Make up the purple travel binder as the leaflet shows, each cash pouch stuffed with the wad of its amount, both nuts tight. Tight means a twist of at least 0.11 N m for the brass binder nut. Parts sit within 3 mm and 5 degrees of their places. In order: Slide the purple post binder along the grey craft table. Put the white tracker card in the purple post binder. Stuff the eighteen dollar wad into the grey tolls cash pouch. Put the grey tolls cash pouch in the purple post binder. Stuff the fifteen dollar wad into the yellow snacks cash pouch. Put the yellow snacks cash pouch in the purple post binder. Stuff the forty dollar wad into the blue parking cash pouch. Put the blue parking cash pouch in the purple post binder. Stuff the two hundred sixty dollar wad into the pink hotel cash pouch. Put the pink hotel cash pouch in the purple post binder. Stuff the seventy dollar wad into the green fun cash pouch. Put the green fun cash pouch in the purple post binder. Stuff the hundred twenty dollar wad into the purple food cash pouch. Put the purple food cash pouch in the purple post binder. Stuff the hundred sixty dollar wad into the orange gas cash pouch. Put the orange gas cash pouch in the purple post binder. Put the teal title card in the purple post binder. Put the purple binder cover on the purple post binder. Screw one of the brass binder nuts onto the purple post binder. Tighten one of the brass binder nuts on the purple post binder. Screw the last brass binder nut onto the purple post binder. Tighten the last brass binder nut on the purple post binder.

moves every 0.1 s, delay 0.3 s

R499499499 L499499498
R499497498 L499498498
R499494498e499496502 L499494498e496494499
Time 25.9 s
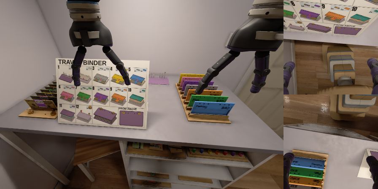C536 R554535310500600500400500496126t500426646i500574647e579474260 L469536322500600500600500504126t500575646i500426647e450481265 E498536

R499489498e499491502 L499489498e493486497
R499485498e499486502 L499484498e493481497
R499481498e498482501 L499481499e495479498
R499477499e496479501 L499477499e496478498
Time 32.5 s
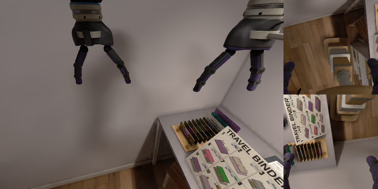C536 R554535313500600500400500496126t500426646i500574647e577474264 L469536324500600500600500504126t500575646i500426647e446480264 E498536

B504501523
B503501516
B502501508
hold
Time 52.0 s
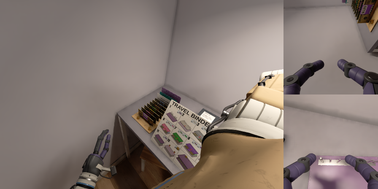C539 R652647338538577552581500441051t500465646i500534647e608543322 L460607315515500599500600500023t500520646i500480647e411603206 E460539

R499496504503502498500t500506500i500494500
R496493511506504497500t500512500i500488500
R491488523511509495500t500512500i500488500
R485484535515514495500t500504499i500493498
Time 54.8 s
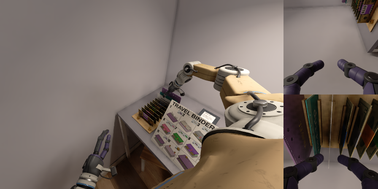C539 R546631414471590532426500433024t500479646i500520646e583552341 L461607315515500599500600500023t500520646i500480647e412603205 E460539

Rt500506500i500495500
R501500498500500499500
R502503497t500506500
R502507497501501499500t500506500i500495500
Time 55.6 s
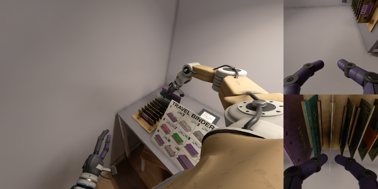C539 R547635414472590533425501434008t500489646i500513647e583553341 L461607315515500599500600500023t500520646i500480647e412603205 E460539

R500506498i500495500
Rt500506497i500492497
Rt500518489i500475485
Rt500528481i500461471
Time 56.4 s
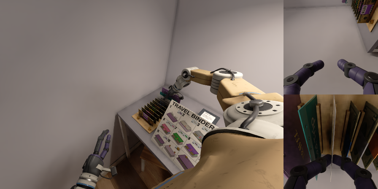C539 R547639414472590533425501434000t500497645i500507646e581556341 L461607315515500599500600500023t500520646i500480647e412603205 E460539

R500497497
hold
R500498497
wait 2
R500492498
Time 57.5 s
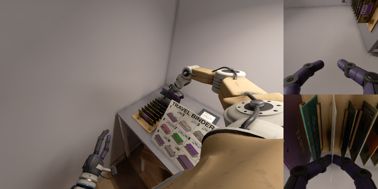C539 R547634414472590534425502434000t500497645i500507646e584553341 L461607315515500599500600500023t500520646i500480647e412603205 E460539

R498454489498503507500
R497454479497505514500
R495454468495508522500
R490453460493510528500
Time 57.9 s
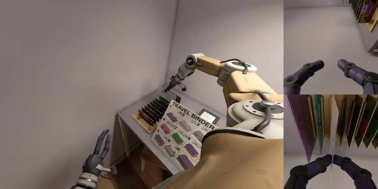C539 R546615413470589534423498436000t500497645i500507646e588545339 L461607315515500599500600500023t500520646i500480647e412603205 E460539

R481457457491509531500
R471461456490508532500
R460469457488506531500
R453478459486505529500
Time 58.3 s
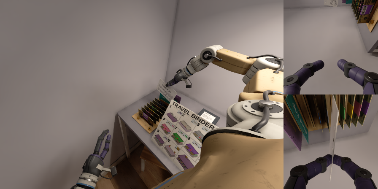C539 R541597399444577532422466448000t500497645i500507646e604538326 L460607315515500599500600500023t500520646i500480647e412603205 E460539

R448487463485505526500
R445494465485505523500
R442499465484505520500
R445503466485505518500
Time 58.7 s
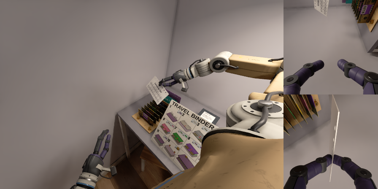C539 R523587383421556527438430464000t500497645i500507646e610535318 L460607315515500599500600500023t500520646i500480647e412603205 E460539

R450505469486505515500
R457505473488505512500
R471504481492503508500
R483502487495502506500
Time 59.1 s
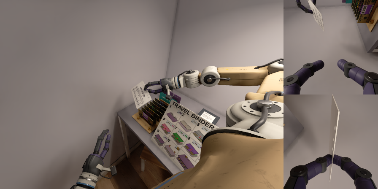C539 R500588370411540523456411486000t500497645i500507646e606539324 L460607315515500599500600500023t500520646i500480647e412603205 E460539

R492500493
R497499496
hold
R500499498
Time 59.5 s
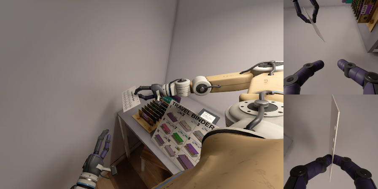C539 R491589364409534523464407496000t500497645i500507646e603542328 L461607315515500599500600500023t500520646i500480647e412603205 E460539

hold
Rt500528481i500458466
hold
R500499498
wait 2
R500499499
hold
B498501501
R500498498 B490502501
B478505501
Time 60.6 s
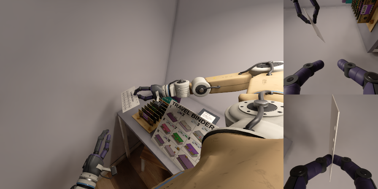C539 R491590364409534523464407495000t500497645i500507646e603542328 L460607315515500599500600500023t500520646i500480647e412603205 E460539

B467508501
B457510502
B447512503
B440514503
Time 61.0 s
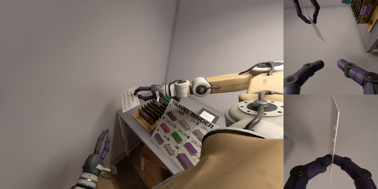C539 R492590363409534523464407496000t500497645i500507646e605542324 L461607314515500599500600500023t500520646i500480647e414603201 E460539

B437515503
B433516503
B433516503
B435515502
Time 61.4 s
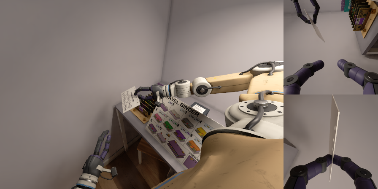C539 R491590364409534523464407495000t500497645i500507646e605542325 L461607314515500599500600500023t500520646i500480647e414603201 E460539

B439514502
B446512502
B455511502
B465509502
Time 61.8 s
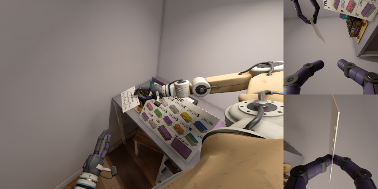C539 R491590364409534523464407495000t500497645i500507646e604542326 L461607315515500599500600500023t500520646i500480647e413603203 E460539

B475506502
B487503501
hold
hold
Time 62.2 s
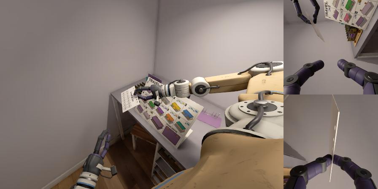C539 R491590365409534523464407495000t500497645i500507646e602542329 L460607316515500599500600500023t500520646i500480647e412603206 E460539

hold
hold
hold
hold
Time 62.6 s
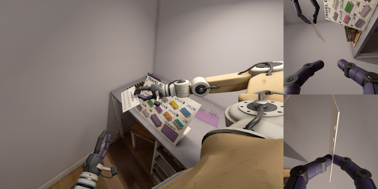C539 R491590365409534523464407496000t500497645i500507646e603542328 L460607315515500599500600500023t500520646i500480647e412603205 E460539

hold
hold
hold
hold
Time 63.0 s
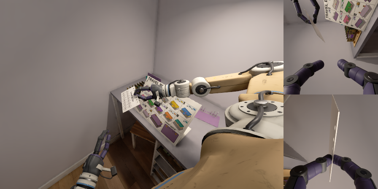C539 R491590364409534523464407495000t500497645i500507646e603542328 L460607315515500599500600500023t500520646i500480647e412603206 E460539

R496500502501497498500 L499498504
R491503507502493497500 L499499511
R481508516503486496500t500527482i500458465 L497499522
R471513522503481496500 L496498529
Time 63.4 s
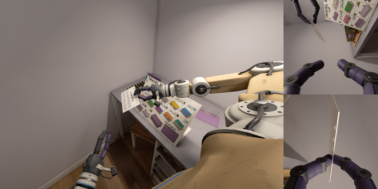C539 R491590364409534523464407495000t500497645i500507646e602543329 L460607315515500599500600500023t500520646i500480647e412603206 E460539

R458518521502480502500 L497498526
R448520516501482510500 L498498516
R448521502498490519500 L499498505
R454520489495500525500
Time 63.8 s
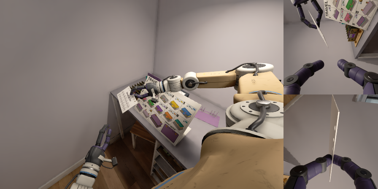C539 R481595372407538504462409483000t500497645i500507645e587550339 L459607326515500599500600500023t500520646i500480647e414601214 E460539

R474518476493513525500
R493514469492523523500 L501499498
R514507467492529516500
R526504467492532510500
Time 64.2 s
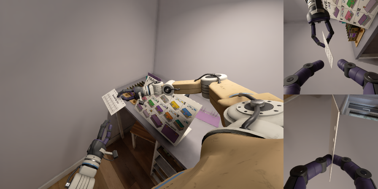C539 R461603371401511492491402484000t500497645i500507645e571570340 L459607328515500599500600500023t500520646i500480647e416601214 E460539

R533501470493532505500e522521473
R534500475494529501500e515518476
R527500482496521499500e509514482
R519500489497514499500
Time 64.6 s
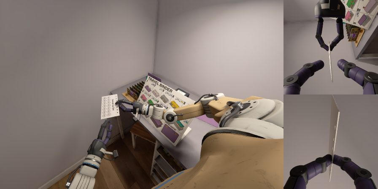C539 R467607360405493531506400495000t500497645i500507645e580582329 L459607329515500599500600500023t500520646i500480647e415601215 E460539

R510499495
R504499497499503500500
R501499498
hold
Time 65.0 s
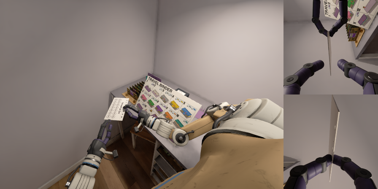C539 R477607354416497555504400499000t500497645i500507645e583586324 L459607329515500599500600500023t500520646i500480647e415600215 E460539

hold
hold
hold
R501498498
L500498498
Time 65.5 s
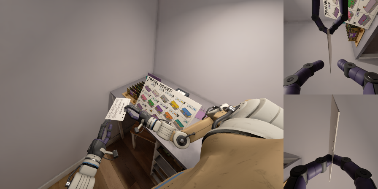C539 R477607354417497556504400500000t500497645i500507645e583586323 L459607329515500599500600500023t500520646i500480647e415600215 E460539

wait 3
L501498502500499499500t500494500i500505500
L503498505499499499500
R500498499 L505498510498500498500t500494500i500506500
L505498512498500498500t500494500i500506500
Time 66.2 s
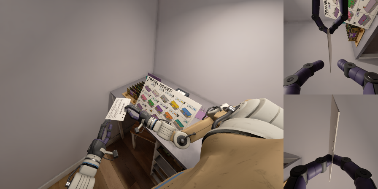C539 R478607354417497556504400500000t500497645i500507645e583586323 L459607329515500599500600500023t500520646i500480647e416601215 E460539

L504498511t500494500i500506500
L502498508t500494500i500506500
Lt500494500i500506500
Li500506500
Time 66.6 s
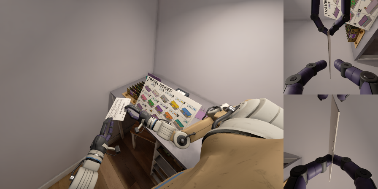C539 R478607354417497556504400500000t500497645i500507645e583586323 L461607334514502599503600498008t500512646i500487647e419600219 E460539

Ri500457464 L499499498t500494497i500510496
Lt500482489i500527483
Lt500472480i500540469
Lt500470478i500542465
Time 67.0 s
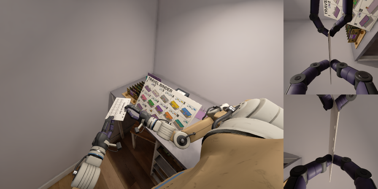C539 R478607354417497556504400500000t500497645i500507645e583586323 L461607335514502599503600497000t500507647i500492648e419600220 E460539

Rt500521487i500465475 Lt500470479i500542466
Rt500507497i500486494
Rt500499500i500501500 Lt500471480
Rt500497500i500503500
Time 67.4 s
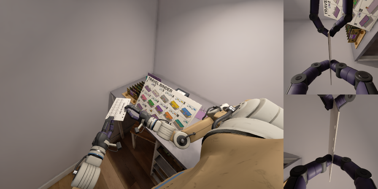C539 R477607354417497556504400500000t500497645i500507646e583586323 L461607336514502599503600498000t500504645i500494646e419599221 E460539

Rt500496499i500505499
Rt500485500i500513500
Rt500483500i500511501
Rt500488501i500507501
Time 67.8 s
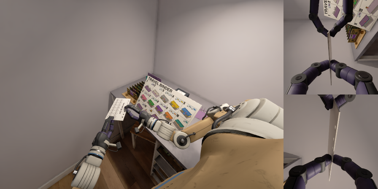C539 R478607354417497556504400500000t500493645i500509646e583586323 L461607336514502599503600498000t500504645i500494646e419599220 E460539

Rt500497500
Rt500502500
Rt500502500
R503499496
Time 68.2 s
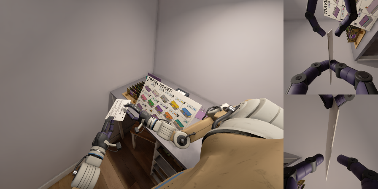C539 R478607354417497556504400500024t500478646i500520646e583586323 L461607336514502599503600497000t500504645i500494646e419600220 E460539

R506499494 L500498499500500501500
R511498491500499499500 L500498498501500506500
R513498489500498498500 L500498498502501512500
R509497491499495495500 L500499498504501524500e492491509
R502496495497492493500 L500499499505501535500
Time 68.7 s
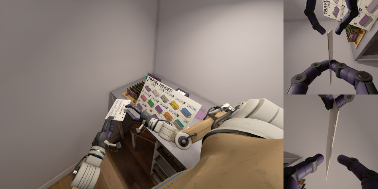C539 R480607353417497556503400500023t500479646i500520646e585585323 L461607336514502599500600498000t500504645i500494646e419599221 E460539

R499494498496490491500 L499498499506501544500
R499495498496490490500 L500498499507501548500
R499494497496489489500 L500498498508501550500
R498493496496489489500 L500498498508501551500e493483516
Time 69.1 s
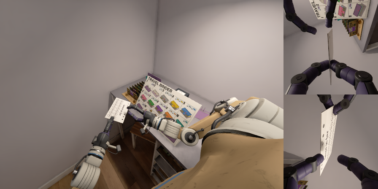C539 R482607350412507547494400504023t500479646i500520647e591576326 L461607336514503599455589504000t500504645i500494646e415595224 E460539

R497492496496489489500 L500499498507501550500
R496491495495489489500 L500499498507501549500
R496490495495489489500 L500498498508501551500
R495489494496489489500 L500498499508501550500
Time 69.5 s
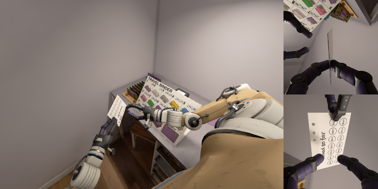C539 R481605349409523533478403507023t500479646i500520647e594563331 L461607336514502599408536512000t500504645i500494646e412589230 E460539

R495489494496489489500 L500498499507501550500e499481517
R495489494496489490500 L501498498507501550500
R495491494496491491500 L500498498507501547500e501488510
R496492495497493492500 L500499498506501541500e501496503
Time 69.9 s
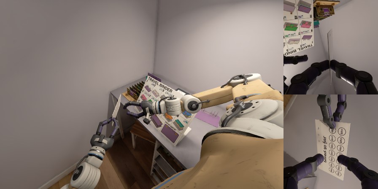C539 R479602347409539517462408509023t500479646i500520647e595554333 L461607336514502599408463514000t500504645i500494646e411582236 E460539

R497493496498495494500 L500499498504501530500e500501499
R499496496499497497500 L500499498503500519500
R499497497 L500498498502500509500
R500498498500499499500
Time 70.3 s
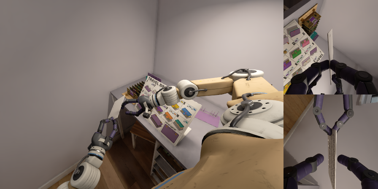C539 R478599345413549506452413508023t500479646i500520647e593552335 L461607335514503599444418510000t500504645i500494646e411579238 E460539

L500499498500500500500
R500498498500500500500
hold
R500499498 L500498498
